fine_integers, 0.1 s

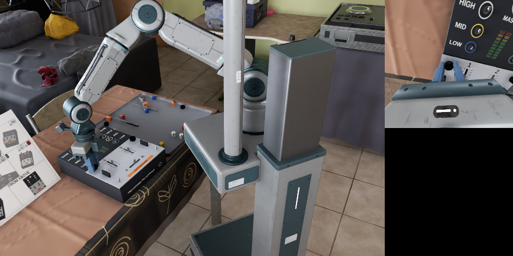R 183 546 96, 0 0 -100, 81 -58 0, 22. Base. Camera -800 527 842, 78 -28 -56, -37 -93 -6
18283,54560,9599,27929,14357,-12,2150,0,0,0

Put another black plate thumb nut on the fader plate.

18271,54569,9390,30629,7046,112,0,0,6,1
